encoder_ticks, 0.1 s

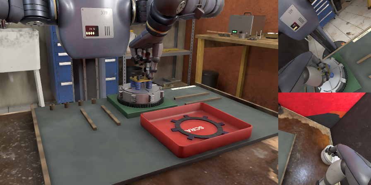R joints 110 70 -71 117 -102 106 -117, 461 -346 296, 0 0 -100, 92 -39 0, 96, tips 15 -12 123, 21 106 124, 4 106 125, -13 107 122, -28 104 102. L joints 95 18 -94 77 129 -104 -113, 465 59 109, 1 -1 -100, 100 8 1, 0, tips 15 -38 124, 16 -57 125, 6 -45 63, -10 -42 56, -22 -42 51. Torso joints 521. Camera 1060 -232 268, -87 38 -31, 40 92 2
3297,2840,1242,3378,887,3258,715,96,15,-12,123,21,106,124,4,106,125,-13,107,122,-28,104,102,3131,2253,981,2922,3511,859,763,0,15,-38,124,16,-57,125,6,-45,63,-10,-42,56,-22,-42,51,521

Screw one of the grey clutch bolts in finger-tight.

3299,2839,1243,3377,888,3260,714,96,15,-12,123,21,106,124,4,106,125,-13,107,122,-28,104,102,3190,2175,892,2905,3488,782,499,0,16,-53,119,18,-45,121,6,-45,63,-10,-42,56,-21,-41,51,520
